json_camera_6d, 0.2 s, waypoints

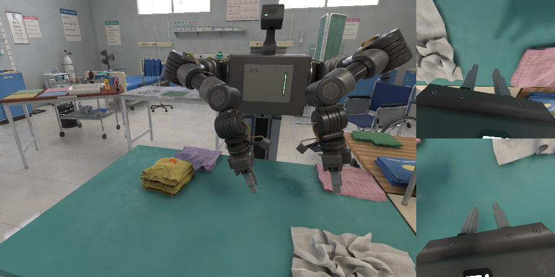R 143 147 727, 37 89 26, -26 37 -89, 33. L 394 143 708, 25 94 23, 52 -33 79, 34. Base. Camera 1277, 0 -93 -37
{"right": {"position": [0.143, 0.147, 0.727], "rotation": [0.890, -0.265, -0.370, -0.262, 0.367, -0.892], "gripper": 0.033}, "left": {"position": [0.394, 0.143, 0.708], "rotation": [-0.819, 0.076, 0.569, 0.519, -0.327, 0.790], "gripper": 0.034}, "base": [0.000, 0.000, 0.000]}

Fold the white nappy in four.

{"right": {"position": [0.186, 0.166, 0.689], "rotation": [0.814, -0.272, -0.513, -0.413, 0.350, -0.841], "gripper": 0.033}, "left": {"position": [0.426, 0.171, 0.648], "rotation": [-0.761, 0.116, 0.638, 0.581, -0.315, 0.751], "gripper": 0.034}, "base": [0.000, 0.000, 0.000]}
